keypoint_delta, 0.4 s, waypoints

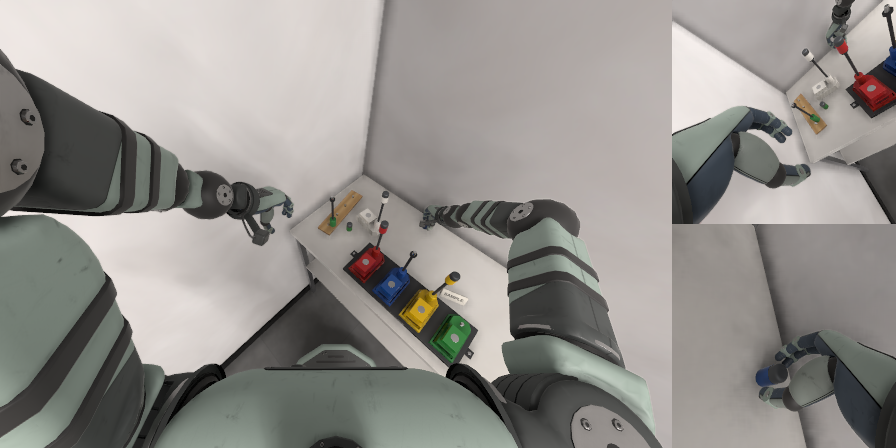R 357 726 492, 1 100 0, 8 0 100, 37, tips 12 14 104, 20 64 106, 5 64 105, -8 34 56. L -131 425 293, -1 100 0, -51 -1 -86, 41, tips 13 -12 104, 20 -66 105, 6 -66 105, -9 -34 55. Base. Head 0 56. Camera 1556, 0 83 56, 100 0 0

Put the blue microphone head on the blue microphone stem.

R500499501500500505499500496t500504500i500495500m500496500r500500500 L500500500498500496502500504t501500500i500500500m500500500r500500500 B500500500
